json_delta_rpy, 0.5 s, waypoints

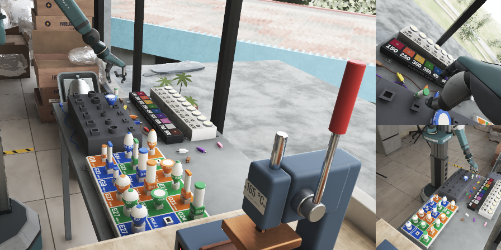R 184 658 181, 0 0 -100, 21 98 0, 27, tips 15 18 124, 15 76 125, 7 44 74. Base. Camera 1859 184 787, -80 42 -42, 42 90 10

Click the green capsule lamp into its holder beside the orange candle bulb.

{"arm": {"position": {"x": -1.6, "y": 1.5, "z": -27.8}, "grip": 0.21, "thumb": {"thumb_x": 0.0, "thumb_y": 5.0, "thumb_z": 0.0}, "index": {"index_x": 0.0, "index_y": -5.2, "index_z": 0.0}, "middle": {"middle_x": 0.0, "middle_y": 0.0, "middle_z": 0.1}}, "base": {"forward": -0.2, "left": 0.0, "turn_left": 0.0}}
